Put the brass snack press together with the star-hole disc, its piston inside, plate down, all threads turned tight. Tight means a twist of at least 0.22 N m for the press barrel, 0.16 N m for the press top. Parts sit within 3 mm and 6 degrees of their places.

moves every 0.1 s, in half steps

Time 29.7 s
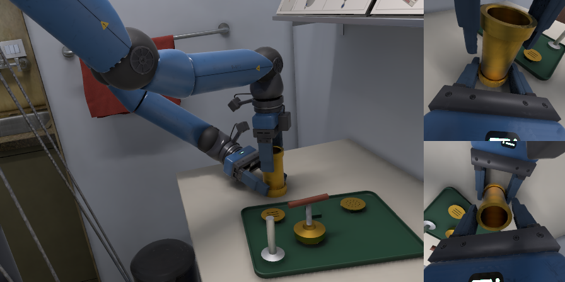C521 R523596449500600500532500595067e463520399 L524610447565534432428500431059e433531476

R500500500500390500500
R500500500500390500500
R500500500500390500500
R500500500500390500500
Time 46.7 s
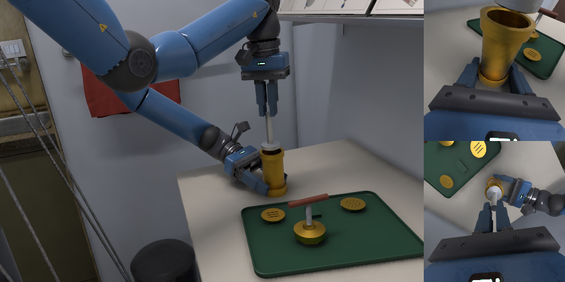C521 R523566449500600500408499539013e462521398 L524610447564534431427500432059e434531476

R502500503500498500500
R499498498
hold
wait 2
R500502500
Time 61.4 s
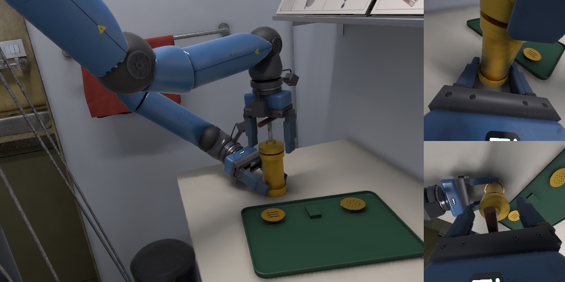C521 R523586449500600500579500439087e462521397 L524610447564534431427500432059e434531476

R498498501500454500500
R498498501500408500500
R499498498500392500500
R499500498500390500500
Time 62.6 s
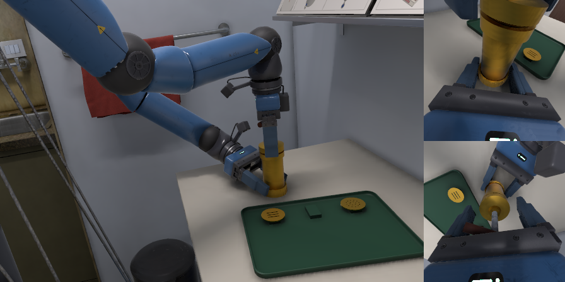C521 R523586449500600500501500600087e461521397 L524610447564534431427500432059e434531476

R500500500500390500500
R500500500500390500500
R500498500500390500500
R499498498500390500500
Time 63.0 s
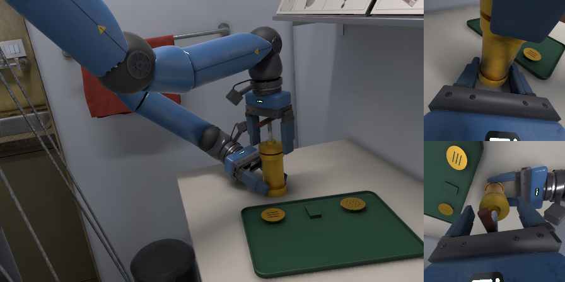C521 R523586449500600500426500567087e462521397 L524610447564534431427500432059e434531476

R499500498500390500500
R498500501500390500500
R500498500500390500500
R500498500500390500500
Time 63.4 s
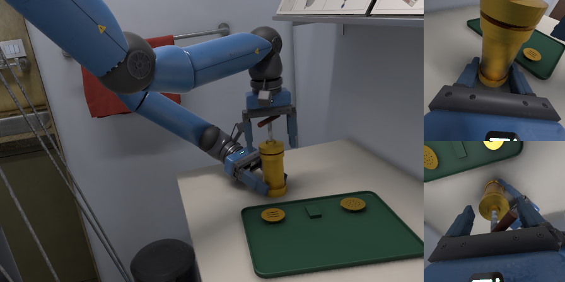C521 R523586449500600500401500490087e462521397 L524610447564534431427500432059e434531476

R499500498500390500500
R497500500502390499500
R498500501502390499500
R500498500500390500500
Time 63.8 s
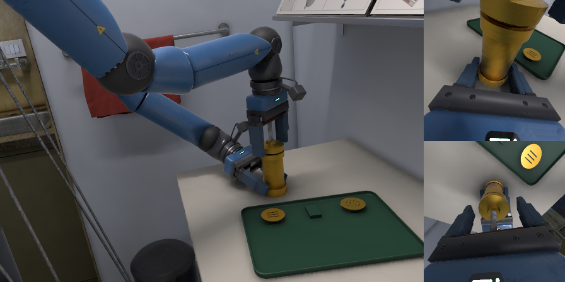C521 R523586449500600501441500419087e461522397 L524610447564534431427500432059e434531476

R500498500500390500500
R500500500500390500500
R499500498500390500500
R499498498502398499500
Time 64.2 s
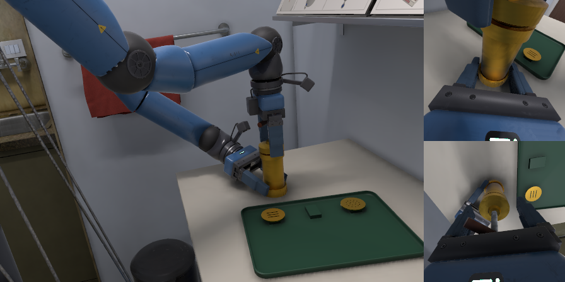C521 R523586449500600500521500402087e462521397 L524610447564534431427500432059e434531476

R500498500502438499500
R500500500500478500500
hold
R498498501500502500460
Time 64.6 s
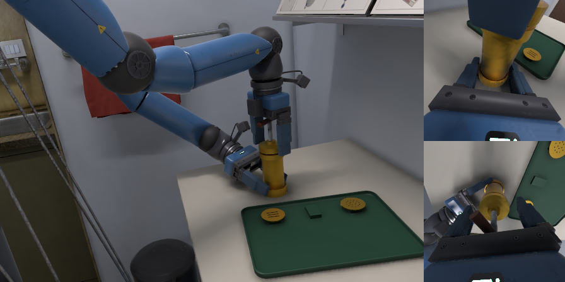C521 R523586449500600500547500412087e462521397 L524610447564534431427500432059e434531476

hold
hold
R499500498
hold
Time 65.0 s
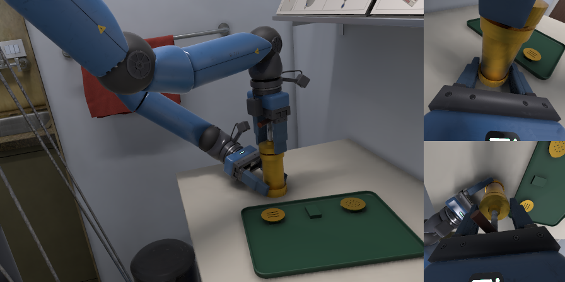C521 R523586449500600500547500411058e462521397 L524610447564534431427500432059e434531476

hold
hold
hold
R500500500500546500500
R500500500500592500500
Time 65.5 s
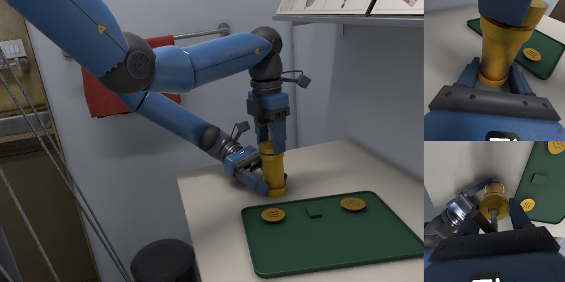C521 R523586449500600500534501406058e462521397 L524610447564534431427500432059e434531476

R500500500500608500500
R499500498500610500500
R499500498498610501500
R499500498498610501500
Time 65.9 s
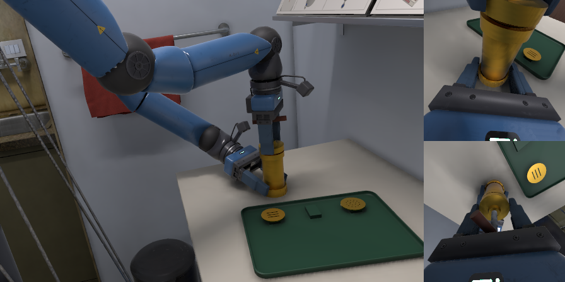C521 R523586449500600501453500412058e461521397 L524610447564534431427500432059e434531476

R499500498498610501500
R499500498498610501500
R499500498498610501500
R499500498498610501500
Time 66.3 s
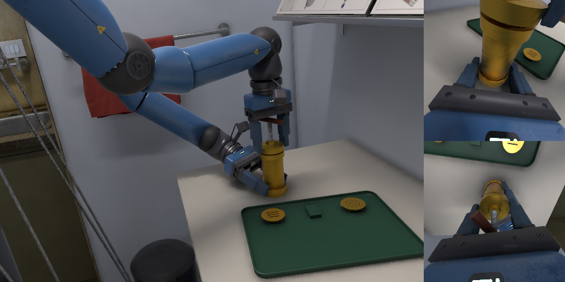C521 R523586449500600500403501475058e461522397 L524610447564534431427500432059e434531476

R499500498500610503500
R499500498500610503500
R499500498500610503500
R497500500501610502500
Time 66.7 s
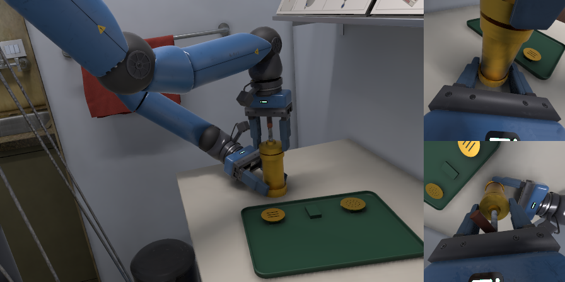C521 R523586449500600500417500555058e462521397 L524610447564534431427501432059e434531476

R497500500501610502500
R497500500501610502500
R497500500501610502500
R497500500501610502500
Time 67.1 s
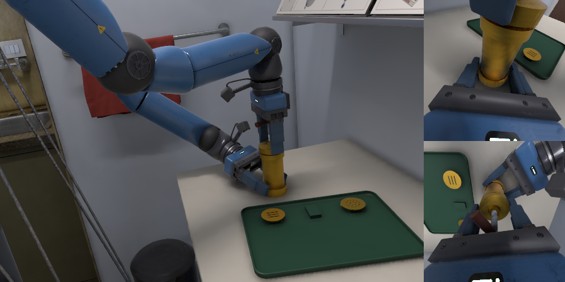C521 R523586449500600500486500599058e461521397 L524610447564534431427501432059e434531476

R497500500501610502500
R497500500501610502500
R497500500501610502500
R497500500500610500500
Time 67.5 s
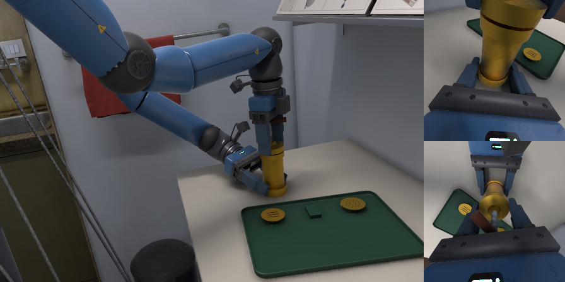C521 R523586449500600500564500577058e462521397 L524610447564534431427501432059e434531476

R497500500500610500500
R498500501500610500500
R498500501500610500500
R497500500500610500500
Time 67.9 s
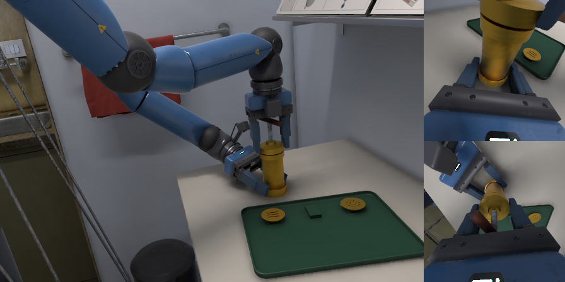C521 R523586449500600500600500504058e462521397 L524610447564534431427500432059e434531476

R497500500500610500500
R500500500500602500529
R500500500500564500500
hold
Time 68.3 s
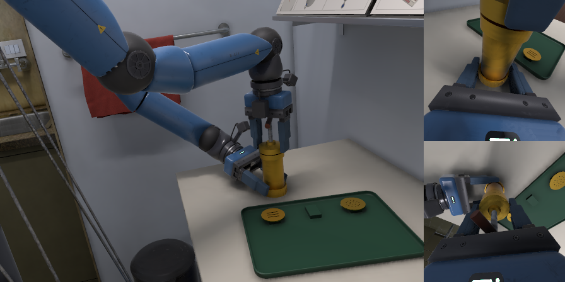C521 R523586449500600500580500440058e462521397 L524610447564534431427500432059e434531476

R500500500500504500500
hold
hold
hold
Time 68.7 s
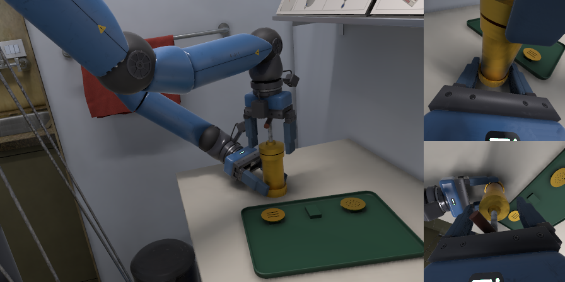C521 R523587449500600500579501438087e462521397 L524610447564534431427500432059e434531476

hold
R497498500500452500500
R497498500500406500500
R500500500500392500500
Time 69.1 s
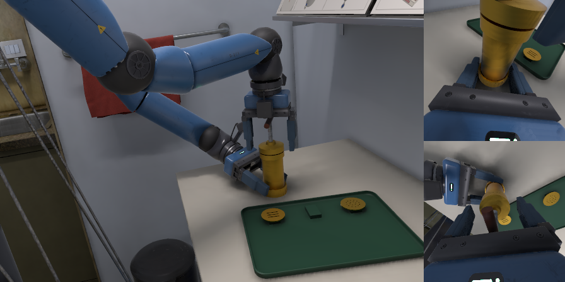C521 R523586449500600500598500479087e462521397 L524610447564534431427500432059e434531476

R500500500500390500500
R500498500502390499500
R500498500502390499500
R499500498500390500500
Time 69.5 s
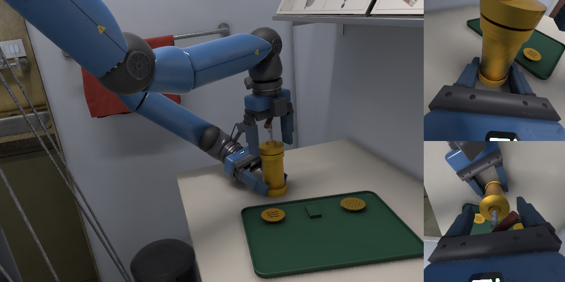C521 R523586449500600500581500558087e462521397 L524610447564534431427500432059e434531476

R499500498500390500500
R500498500500390500500
R500498500500390500500
R498500501500390500500
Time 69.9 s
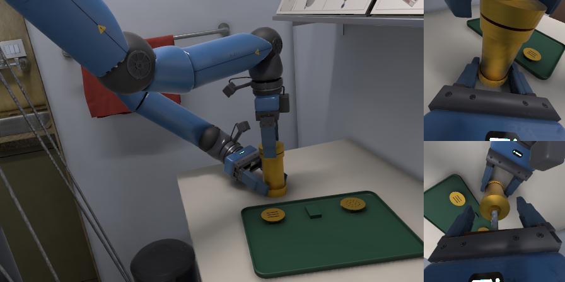C521 R523586449500600500511500599087e462521397 L524610447564534431427500432059e434531476

R498500501500390500500
R500498500500390500500
R499498498500390500500
R499500498500390500500
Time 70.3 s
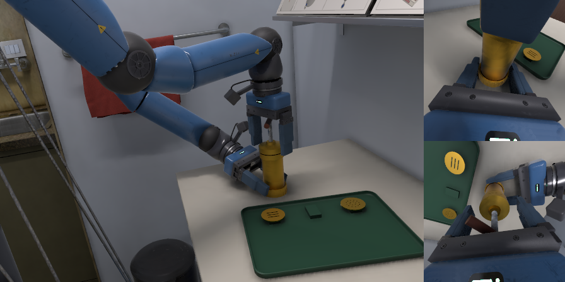C521 R523586449500600500433500575087e462521397 L524610447564534431427500432059e434531476

R500500500502390499500
R500500500502390499500
R499500498500390500500
R500498500500390500500
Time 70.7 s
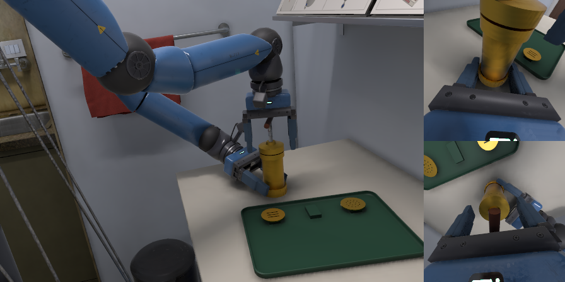C521 R523587449500600500400500500087e462521397 L524610447564534431427500432059e434531476

R498498501500390500500
R498500501500392500500
R500500500500390500500
R500498500502390499500
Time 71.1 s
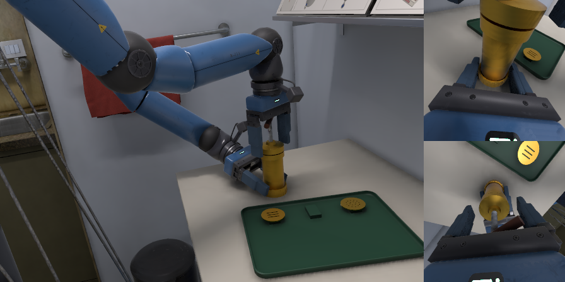C521 R523587449499600500433500426087e462521398 L524610447564534431427500432059e434531476

R499498498502390499500
R499500498500390500500
R500500500500390500500
R500498500502390499500
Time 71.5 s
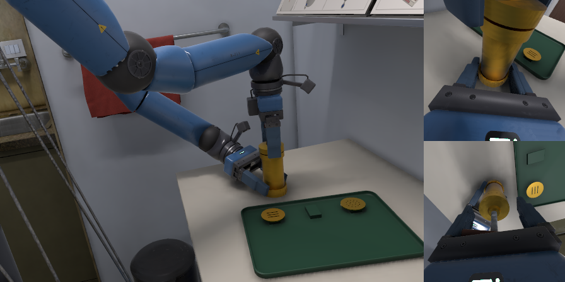C521 R523587449499600500510500401087e462521397 L524610447564534431427500432059e434531476

R498498501502398499500
R497500500500438500500
R500500500500478500500
hold
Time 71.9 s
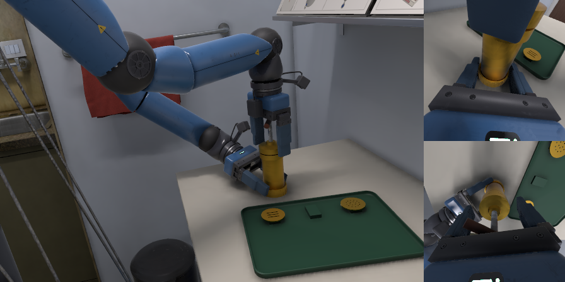C521 R523587449499600500547501412087e462521397 L524610447564534431427500432059e434531476

R500498500500500500460
hold
hold
hold
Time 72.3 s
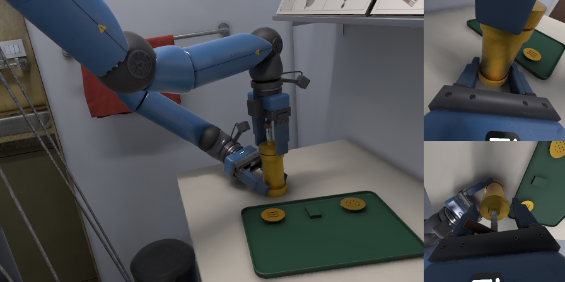C521 R523586449499600500547501412063e462521397 L524610447564534431427500432059e434531476

hold
hold
hold
hold
R499500498500548500500
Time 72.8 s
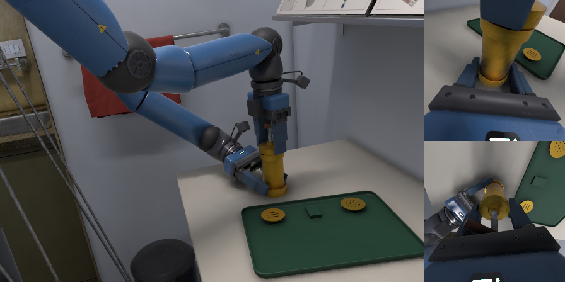C521 R523586449499600500543501410058e462521397 L524610447564534431427500432059e434531476

R499500498500594500500
R499500498500608500500
R499500498500610500500
R499500498500610500500
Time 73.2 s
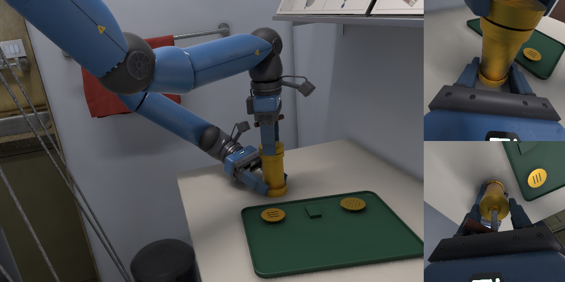C521 R523587449500600501463501407058e462521397 L524610447564534431427501432059e434531476

R499500498498610501500
R499500498498610501500
R499500498498610501500
R499500498498610501500
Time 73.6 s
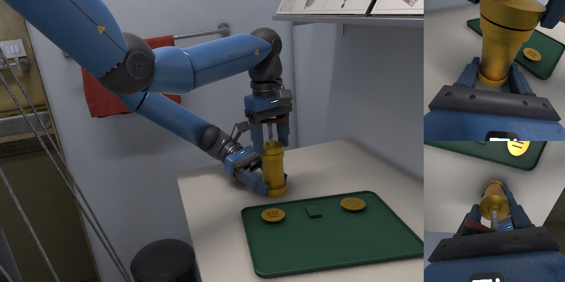C521 R523587449500600501406501466058e461522397 L524610447564534431427500432059e434531476

R499500498498610501500
R499500498498610501500
R499500498500610503500
R499500498500610503500
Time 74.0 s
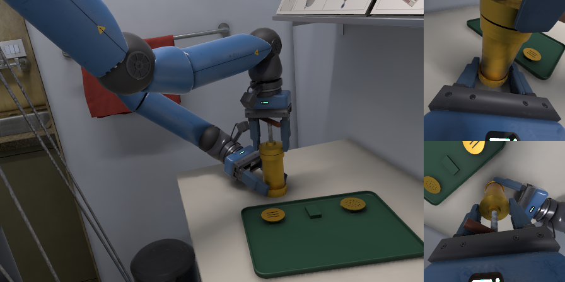C521 R523587449500600500412500547058e461521397 L524610447564534431427500432059e434531476

R497500500500610503500
R497500500501610502500
R497500500501610502500
R497500500501610502500
